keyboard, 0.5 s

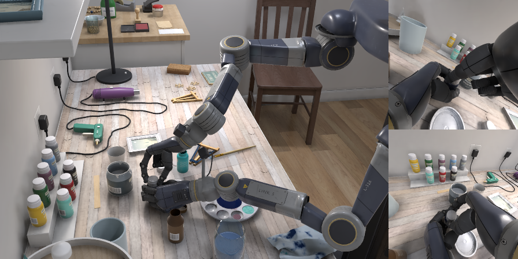R -102 692 849, -22 89 -40, -88 0 48, 22, tips 14 27 124, 25 63 126, 10 66 125, -10 41 58, -21 40 53. L -117 734 861, -66 41 63, 71 8 69, 9, tips 16 -33 124, 23 -58 125, 6 -57 125, -10 -40 65, -22 -39 59. Camera 768, 1 53 85, 100 -2 0

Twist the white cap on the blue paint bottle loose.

R> x14 thumb 3 1 0 ring -1 1 0 little 0 1 -2 L> x9 thumb 3 -16 -13 index -2 8 -4 middle -1 10 -7 ring 0 -3 -5 little 1 -1 -3
